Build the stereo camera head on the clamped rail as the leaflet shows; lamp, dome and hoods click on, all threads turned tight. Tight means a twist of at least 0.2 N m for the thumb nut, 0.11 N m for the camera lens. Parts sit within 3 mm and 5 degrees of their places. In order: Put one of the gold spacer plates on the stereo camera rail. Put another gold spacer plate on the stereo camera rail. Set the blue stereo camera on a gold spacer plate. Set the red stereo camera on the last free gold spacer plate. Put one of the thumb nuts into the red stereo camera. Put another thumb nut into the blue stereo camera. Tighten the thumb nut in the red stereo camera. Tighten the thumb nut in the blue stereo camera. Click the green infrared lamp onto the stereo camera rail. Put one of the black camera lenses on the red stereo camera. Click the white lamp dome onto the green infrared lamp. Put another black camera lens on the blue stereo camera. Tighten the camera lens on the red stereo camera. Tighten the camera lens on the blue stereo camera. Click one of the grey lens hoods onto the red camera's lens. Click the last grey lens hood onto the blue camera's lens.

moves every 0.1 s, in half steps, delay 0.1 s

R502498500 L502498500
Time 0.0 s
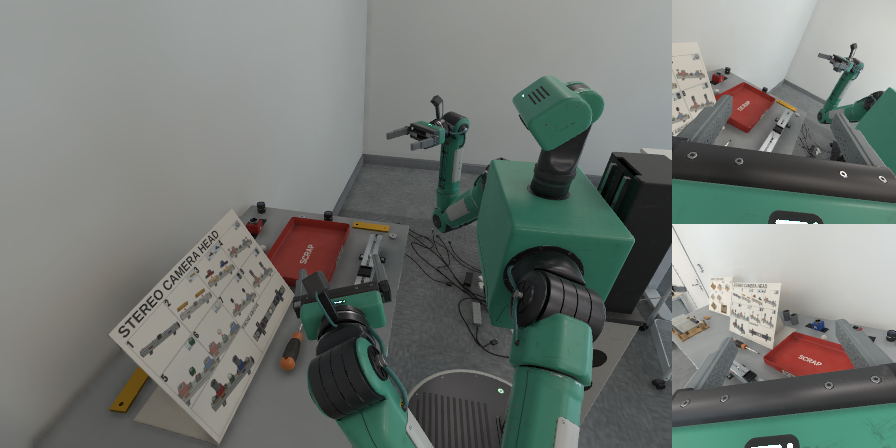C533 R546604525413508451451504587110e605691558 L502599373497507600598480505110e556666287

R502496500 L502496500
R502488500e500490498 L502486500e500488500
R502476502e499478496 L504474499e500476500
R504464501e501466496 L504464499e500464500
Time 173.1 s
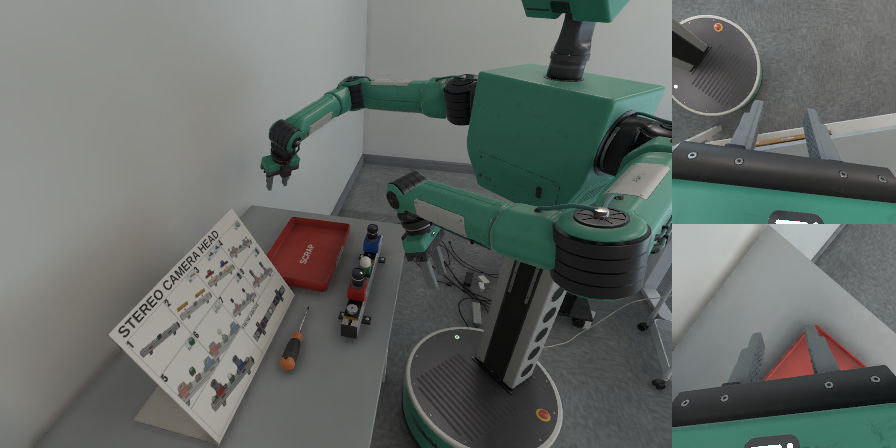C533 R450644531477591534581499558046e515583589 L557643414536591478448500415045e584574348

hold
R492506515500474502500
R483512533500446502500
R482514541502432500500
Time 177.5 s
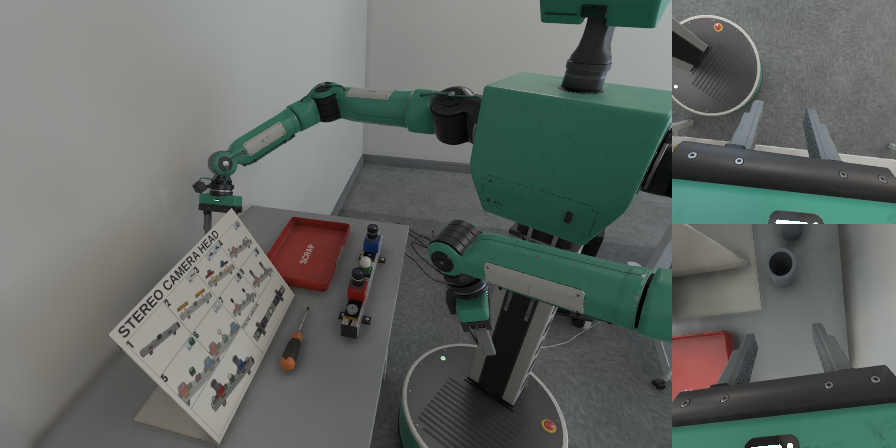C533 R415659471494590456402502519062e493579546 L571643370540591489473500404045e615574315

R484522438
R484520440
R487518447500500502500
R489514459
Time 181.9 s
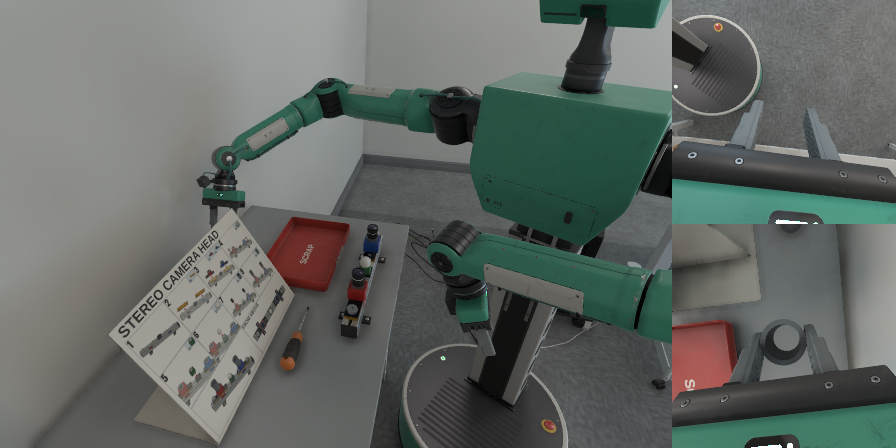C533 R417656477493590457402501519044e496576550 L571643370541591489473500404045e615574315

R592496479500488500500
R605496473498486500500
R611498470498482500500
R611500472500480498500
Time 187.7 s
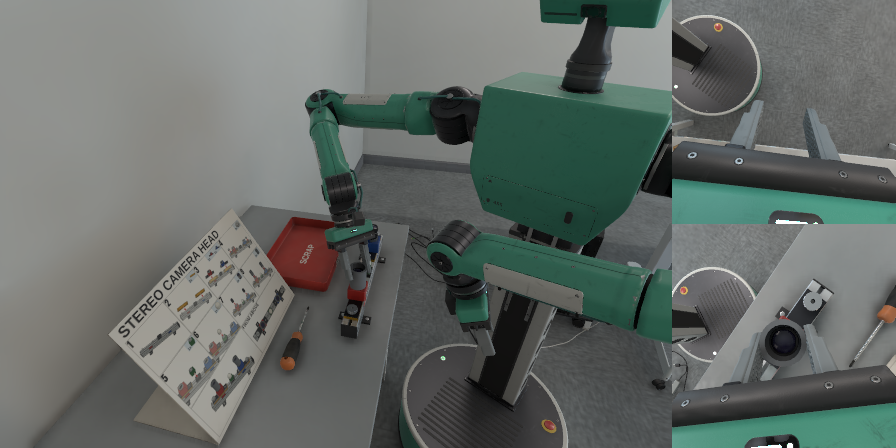C533 R514655432523590462414500449044e491583542 L571643370541591489473500404045e615574315

hold
hold
hold
R502488500
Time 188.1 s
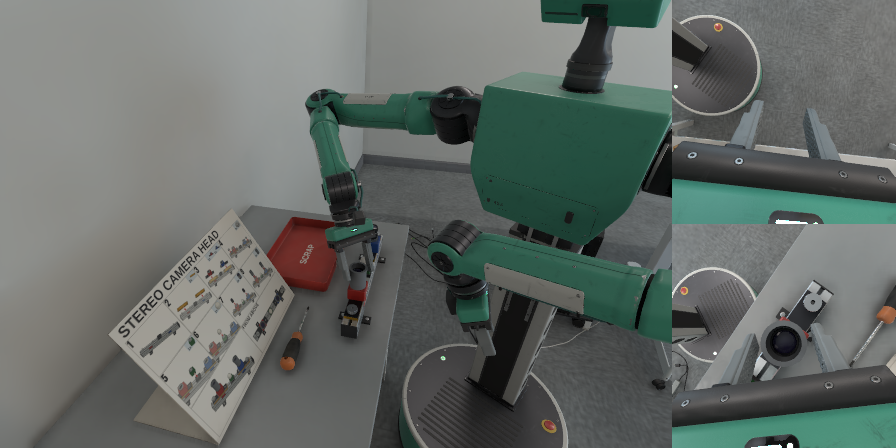C533 R514654431523590462414500449059e491583542 L571643370540591489473500404045e615574315

R502468500
R493452509500502500500
R478444524498506500500
R456458544498512498500
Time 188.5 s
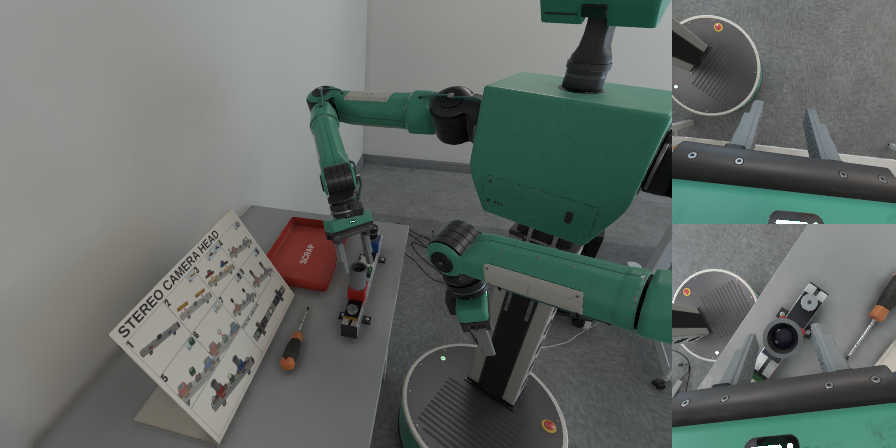C533 R512646434522590461413500450059e493579546 L571643370541591489473500404045e615574315

R439490561495514497500
R428516568493518497500
R428528568493520497500
R425530565496520499503
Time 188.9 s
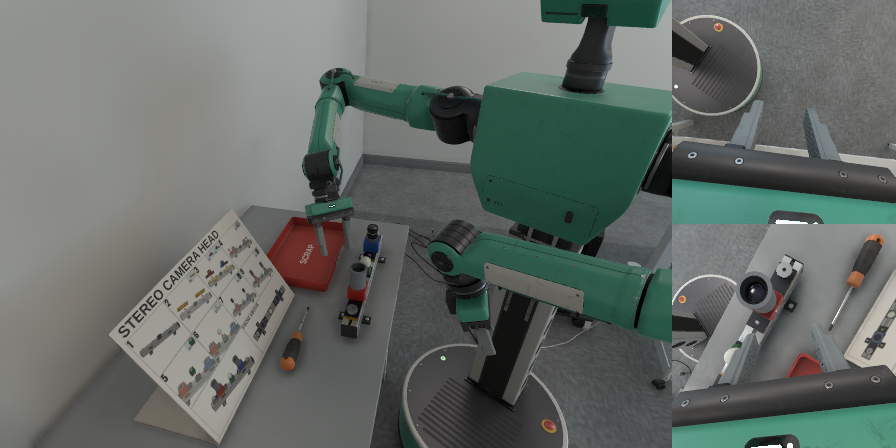C533 R497647447519587455408501462059e503568558 L571643371540591489473500404045e615574315

R421526562496520499500e529482528
R416522556494522499500
R409516551492524499500
R406510546494524499500
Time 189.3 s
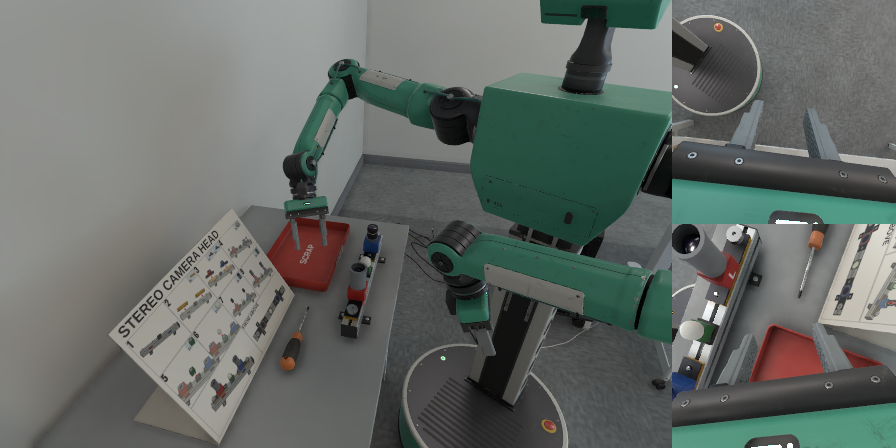C533 R481652457514585449403501475062e508565562 L571643370541591489473500404045e615575315

R403504536494524499500
R399500529492524499500
R397498527492524501500
R397496527494524501500
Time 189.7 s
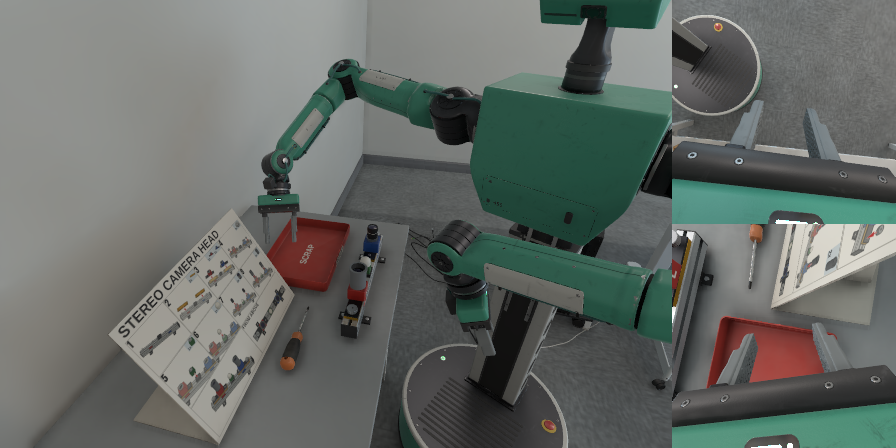C533 R456653465504582442400501495062e507566562 L571643370540591489473500404045e615575315

R397496527494524501500
R397496527494522501500
R399496525494520501500
R399496527494520501500
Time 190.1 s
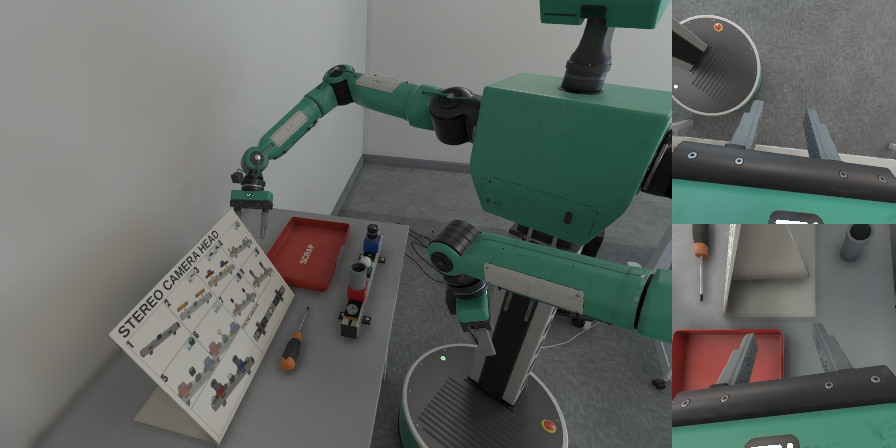C533 R433653471495579439401502511062e503570558 L571643370540591489473500404045e615575315

R403496526494518503500
R416496522496514503500
R434496517498510502500
R457496511498506502500
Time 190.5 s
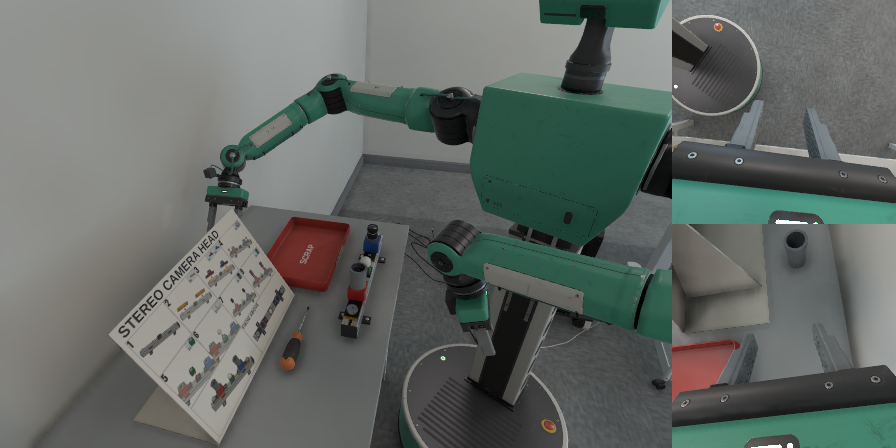C533 R416653475488577437402502521062e499574553 L571643370540591489473500404045e615575315

hold
R500496502
hold
hold
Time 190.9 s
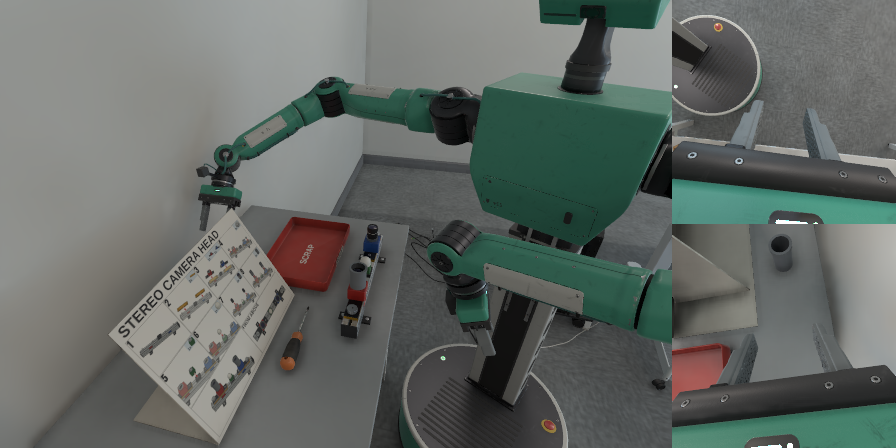C533 R412653476487576437402501522062e497576551 L571643370540591489473500404045e615575315

R494508475
R486518450
R481522432e463528449
R481522432
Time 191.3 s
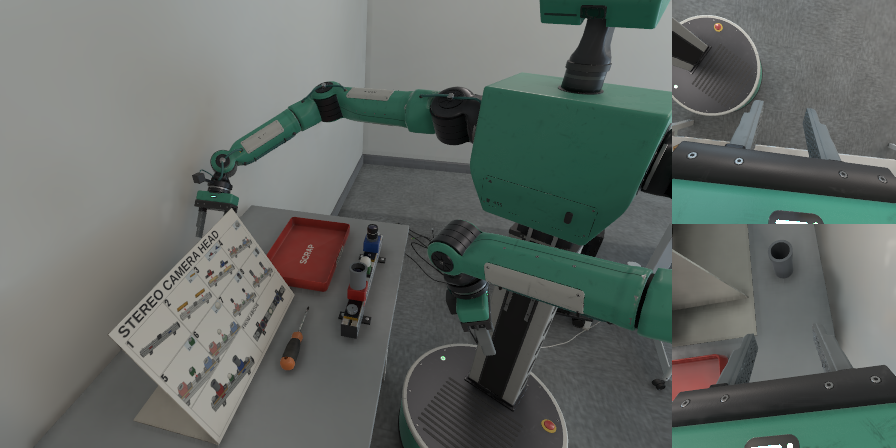C533 R409656467487576437402501522062e492580545 L571643370541591489473500404045e615575315

R484518438
R491516455
R496506474
hold
